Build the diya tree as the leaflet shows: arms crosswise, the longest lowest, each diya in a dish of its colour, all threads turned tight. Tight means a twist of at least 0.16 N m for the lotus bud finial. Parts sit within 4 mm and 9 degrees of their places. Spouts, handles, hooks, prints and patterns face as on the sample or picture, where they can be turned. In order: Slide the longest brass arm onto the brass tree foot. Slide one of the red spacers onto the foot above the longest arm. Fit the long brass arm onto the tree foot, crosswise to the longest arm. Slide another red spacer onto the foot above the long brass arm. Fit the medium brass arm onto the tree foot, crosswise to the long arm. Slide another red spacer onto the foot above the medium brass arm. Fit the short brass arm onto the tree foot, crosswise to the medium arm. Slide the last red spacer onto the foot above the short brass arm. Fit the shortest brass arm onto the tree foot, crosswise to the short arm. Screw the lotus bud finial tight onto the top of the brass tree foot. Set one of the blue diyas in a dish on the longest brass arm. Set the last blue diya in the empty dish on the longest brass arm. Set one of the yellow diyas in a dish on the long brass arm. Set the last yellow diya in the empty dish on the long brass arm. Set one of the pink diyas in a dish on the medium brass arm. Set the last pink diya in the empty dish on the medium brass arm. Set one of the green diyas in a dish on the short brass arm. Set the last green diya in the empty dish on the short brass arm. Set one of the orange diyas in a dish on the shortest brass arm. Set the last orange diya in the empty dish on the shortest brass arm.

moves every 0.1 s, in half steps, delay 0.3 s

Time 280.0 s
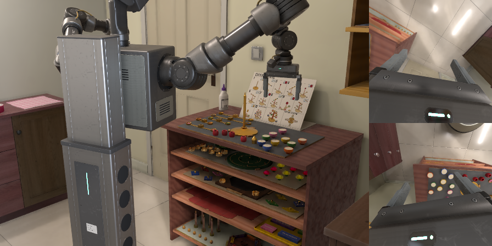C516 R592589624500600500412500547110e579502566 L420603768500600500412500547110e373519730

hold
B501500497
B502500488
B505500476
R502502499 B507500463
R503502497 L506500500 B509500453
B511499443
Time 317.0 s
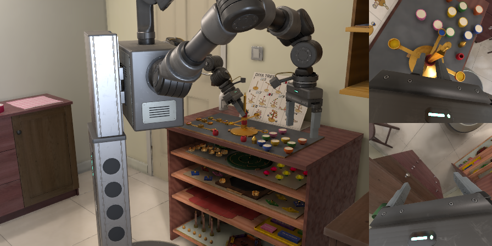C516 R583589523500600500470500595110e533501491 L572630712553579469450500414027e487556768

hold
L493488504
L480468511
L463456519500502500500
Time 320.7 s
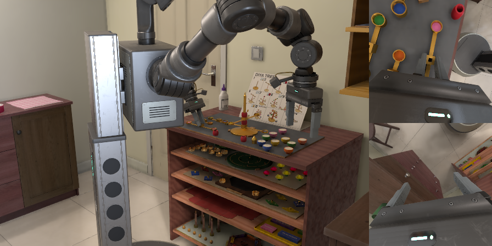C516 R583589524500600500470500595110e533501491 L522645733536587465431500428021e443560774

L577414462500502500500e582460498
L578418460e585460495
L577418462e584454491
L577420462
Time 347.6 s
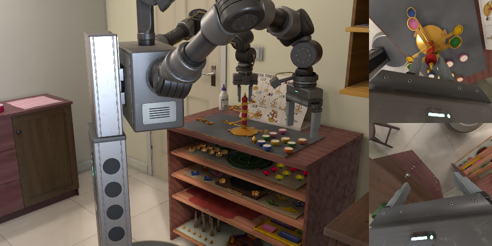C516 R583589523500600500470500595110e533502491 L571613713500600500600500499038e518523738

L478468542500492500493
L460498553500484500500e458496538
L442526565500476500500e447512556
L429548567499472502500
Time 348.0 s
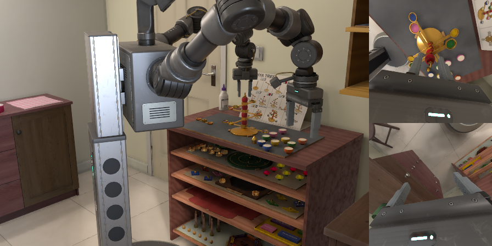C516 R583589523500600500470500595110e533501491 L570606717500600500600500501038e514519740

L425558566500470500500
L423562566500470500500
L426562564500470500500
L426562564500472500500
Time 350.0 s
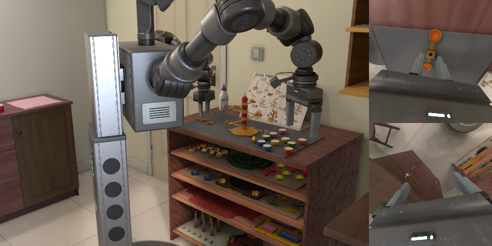C516 R583589523500600500470500595110e533501491 L525644758500600500581500559031e473548772

L500522500
hold
hold
L500498500498500499484
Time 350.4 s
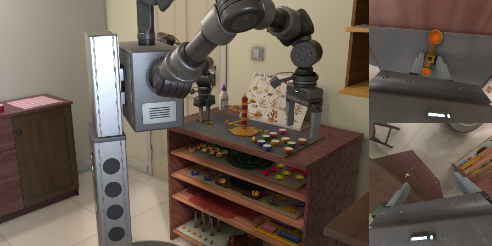C516 R584589523500600500470500595110e533501491 L525651758500600500581500559031e475551772

hold
L500500500
hold
hold
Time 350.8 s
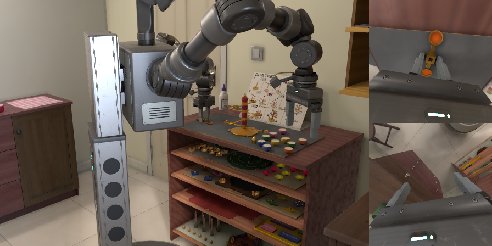C516 R583589523500600500470500595110e533501491 L525651758500600500581500559030e474551772

hold
L501496498500500500493
L504474495500500500504
L510446486
L523420469500498500500
L534410454502496501500
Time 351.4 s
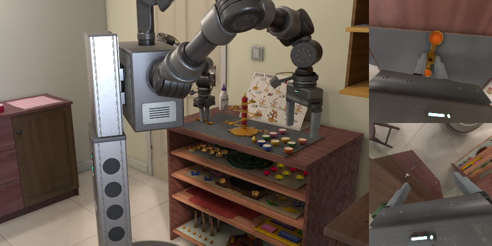C516 R583589523500600500470500595110e533501491 L525650758500600500581500559020e474551772

L544406440502494501500
L548410435500494500500e551434473
L550414433499494502500e557434468
L550416435499494502500e557424460
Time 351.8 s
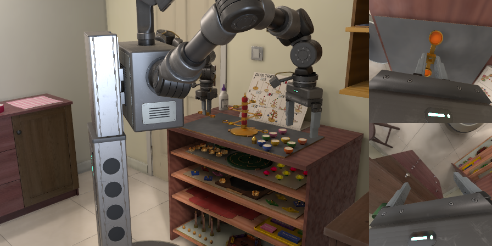C516 R583589523500600500470500595110e533501491 L530635752500600500580500560020e478543770

L550416433e554426455
L550416433500496500500e549424452
L553418432500494500500e551428446
L556422433500492500500e550430439
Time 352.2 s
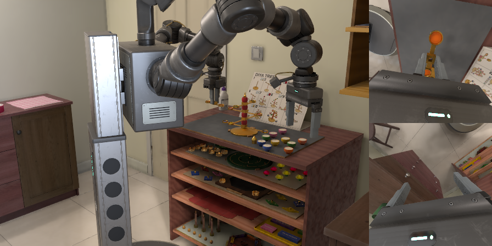C516 R583589523500600500470500595110e533501491 L540619739500600500577500563020e489529762

L569434432498494499500e558442433
L579450435498494499500
L587472442500494500500
L585494451500492500500
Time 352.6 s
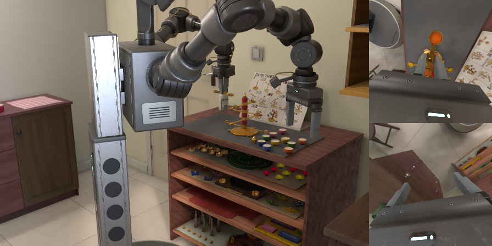C516 R583589523500600500470500595110e533501491 L550603726500600500575500566020e499516751

L571510464
L548516478
L523510492501498498500
hold
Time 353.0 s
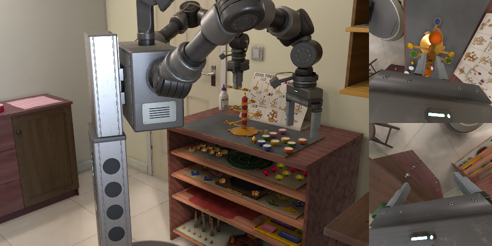C516 R584589523500600500470500595110e533501491 L567599715499600500572501570020e513515738

hold
hold
hold
hold
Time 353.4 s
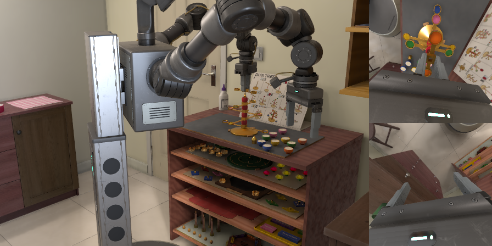C516 R583589523500600500470500595110e533501491 L571600713500600500571500571020e516516736

hold
L498500501
hold
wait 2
L501508498
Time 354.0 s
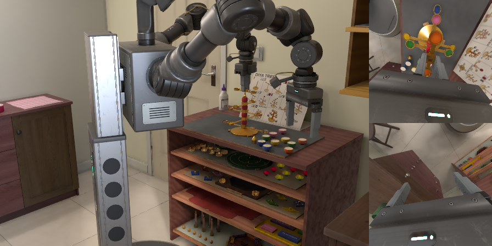C516 R583589523500600500470500595110e533501491 L571601713500600500571500571020e516516736

L501516498
L501522498
L501524498
L499524498
L498522499
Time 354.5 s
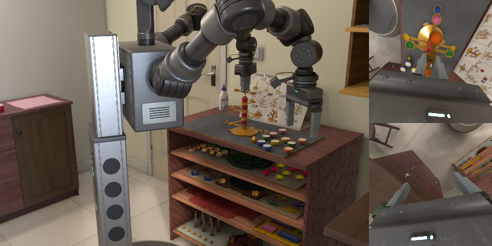C516 R583589523500600500470500595110e533501491 L571603713500600500571500571020e517518737

L500514500
hold
hold
L500504500500500500511
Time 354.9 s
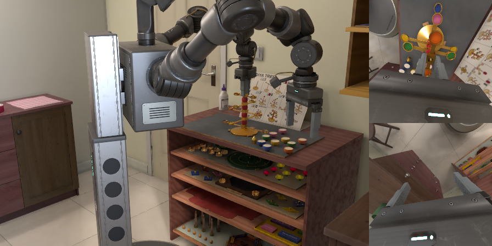C516 R584589523500600500470500595110e533501491 L571607713500600500571500571021e517520737

hold
hold
hold
hold
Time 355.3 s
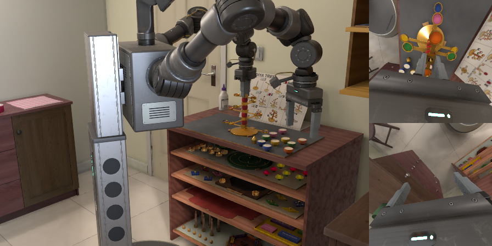C516 R583589523500600500470500595110e533501491 L571607713500600500571500571025e517520737

hold
L504488495
L513470485e507476477
L519458470
L514460456
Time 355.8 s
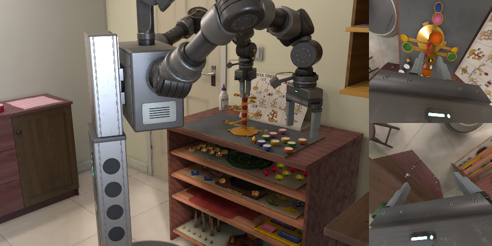C516 R583589523500600500470500595110e533501491 L571607712500600500571500571031e518520737

L502478436
L488504418
L484534408
L491562416
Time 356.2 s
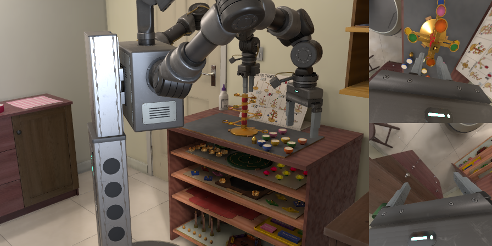C516 R583589523500600500470500595110e533501491 L574600704500600500571500571031e520515731

L502582428
L511594441e548556462
L515598448e546560461
L516598452e542562462
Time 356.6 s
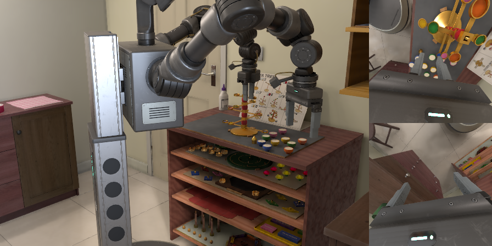C516 R583589523500600500470500595110e533501491 L572610688500600500571500571031e527522725

L513598456
L513594460
L511580468
L508558479
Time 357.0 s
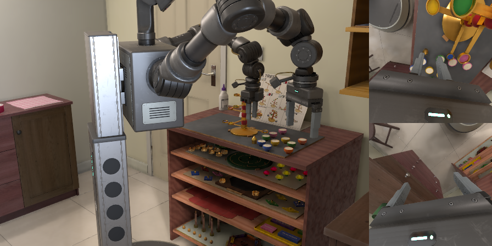C516 R583589523500600500470500595110e533501491 L575630678500600500571500571031e536534717

L503536488
hold
hold
hold
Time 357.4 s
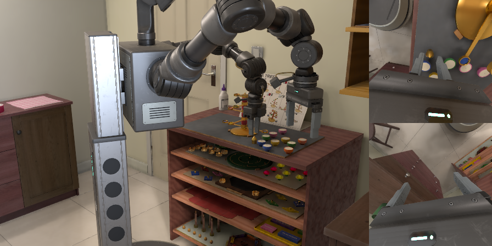C516 R584589523500600500470500595110e533501491 L576643673500600500571500571031e540544713

L500510500
L500520500
L500528500
L500528500
L500528500500502500500
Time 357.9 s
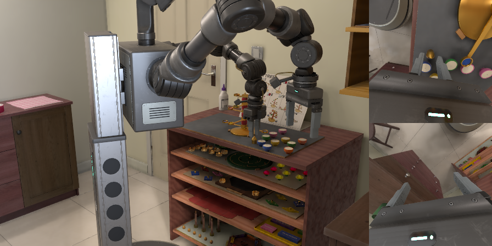C516 R583589523500600500470500595110e533501491 L577644673500600500571500571031e540545713

L500522500
L498514499
hold
hold
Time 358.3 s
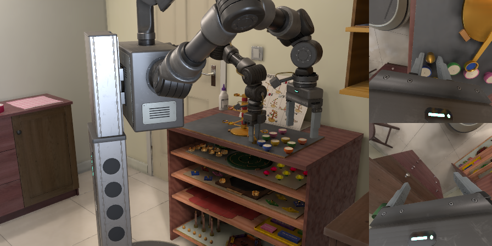C516 R583589523500600500470500595110e533501491 L577650673500600500571500570031e541549712

L500500500500500500489
hold
hold
hold
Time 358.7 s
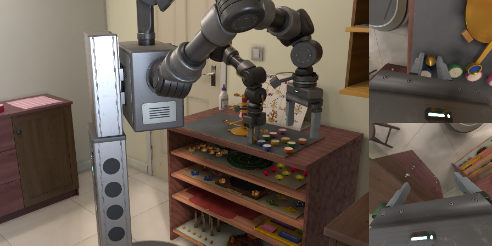C516 R583589523500600500470500595110e533501491 L576651673500600500571500570031e541550712

L500494500
L501470504500498500496e495470503
L500438508e491452508
L495406517500494500500e482432520
L492388529501492502500e473420530
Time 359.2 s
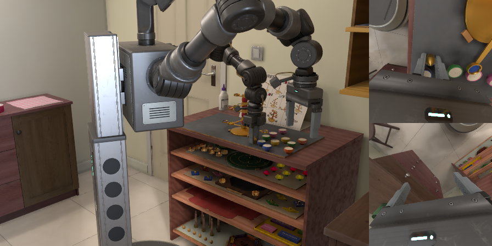C516 R584589523500600500470500595110e533502491 L577649673500600500571500570023e541548712

L488386542501490502500
L485388554501488502500
L480396565500486500500
L477402574500484500500
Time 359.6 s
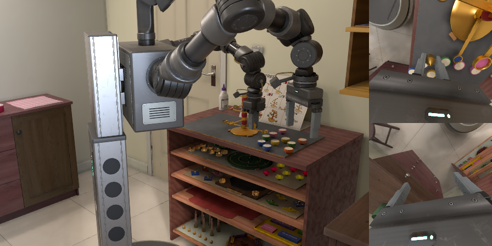C516 R583589523500600500470500595110e533501491 L575629678500600500568500573023e536534717

L478412583500484500500e441442554
L483418591500484500500e437436545
L492436593500484500500e445444534
L500454589500486500500e456464529
